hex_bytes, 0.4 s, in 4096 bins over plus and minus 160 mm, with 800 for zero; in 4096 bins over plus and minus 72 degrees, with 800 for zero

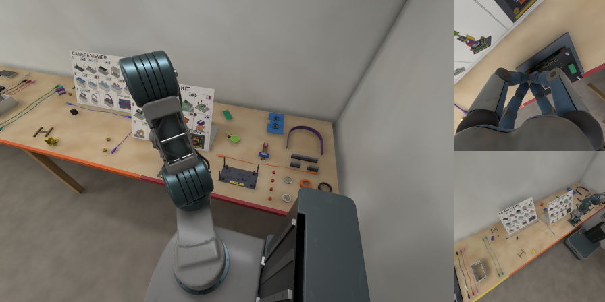R -259 675 553, 0 100 0, -10 0 -100, 10, tips 0 -14 157, 14 0 157, 0 14 157, -14 0 157. Base. Head -74 50. Camera 750, 0 77 64, 100 0 0

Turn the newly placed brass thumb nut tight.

7FA80086A8008059FAF0D800800800800800800800800800800800800800800800800800
